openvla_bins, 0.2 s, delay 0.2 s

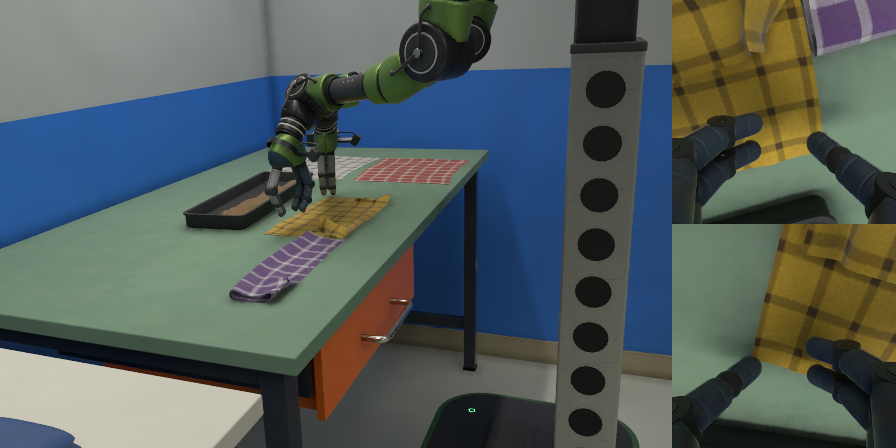R -18 -94 1620, 5 96 29, -3 29 -96, 32, tips 0 -25 145, 12 24 147, -12 24 147. L -96 -37 1380, 4 97 24, -66 21 -72, 33, tips 0 26 146, 12 -24 146, -12 -24 147. Base. Camera 1204, -5 -96 -28

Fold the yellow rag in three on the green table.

128 128 128 128 128 128 66 128 128 128 128 128 128 128 128 128 124 135 131 131 131 128 66 128 128 128 128 128 128 128 128 128 128 128 128
